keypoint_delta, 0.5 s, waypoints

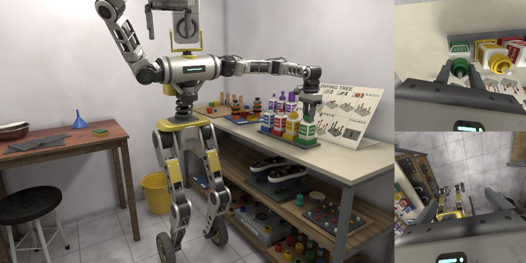R -81 -60 833, 0 100 0, -89 0 -46, 110. L 513 311 1152, 0 100 0, -17 0 99, 39. Base. Camera 1231, -1 30 96, 100 4 0

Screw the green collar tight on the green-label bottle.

L500501501550499475450499521 B500500500
